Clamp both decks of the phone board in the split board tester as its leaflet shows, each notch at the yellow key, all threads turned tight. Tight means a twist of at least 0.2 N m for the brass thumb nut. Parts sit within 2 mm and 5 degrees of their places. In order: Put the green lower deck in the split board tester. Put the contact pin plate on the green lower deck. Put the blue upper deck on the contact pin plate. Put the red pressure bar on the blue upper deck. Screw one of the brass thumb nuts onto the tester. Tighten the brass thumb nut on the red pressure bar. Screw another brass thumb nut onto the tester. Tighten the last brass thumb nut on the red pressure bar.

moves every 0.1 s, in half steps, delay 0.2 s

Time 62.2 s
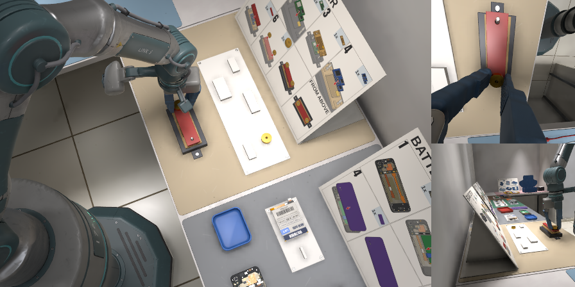C570 R469745364490600501401490509025e435605322

R511496509503622500500
R512498508502622499500
R515498505502622499500
R515498503502618499500
R514498498500614497500
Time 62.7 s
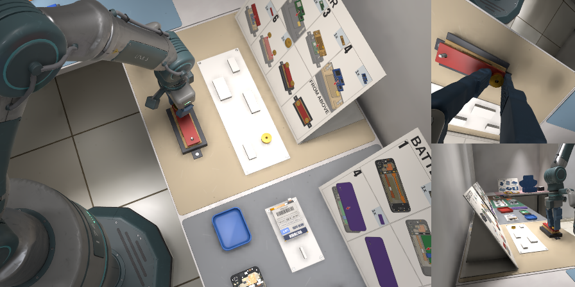C570 R471745367497599510465490593025e435604320

R515498495500610497500
R512496492500606497500
R511496491502606499500
R509496489500606497500
R508496488500602497500
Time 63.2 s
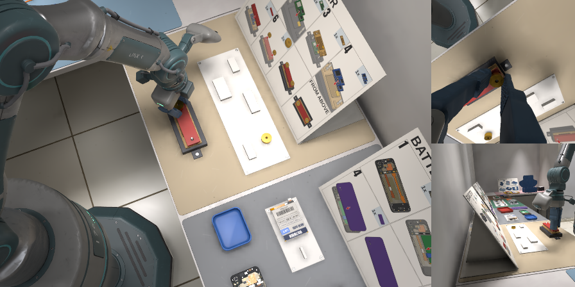C570 R474745366507599508561489578025e433603321

R504496489500584497500
R502498490502562499500
R500498494500534500500
hold
hold
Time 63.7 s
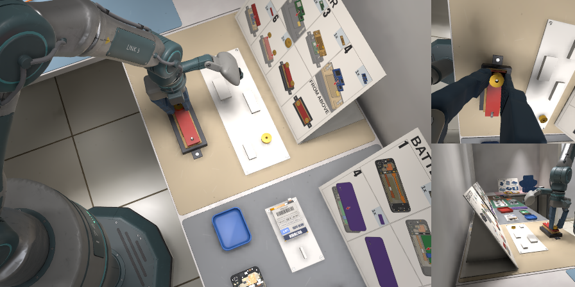C570 R476745364512599502598488515025e432603322

hold
R502498499500500500511
hold
hold
hold
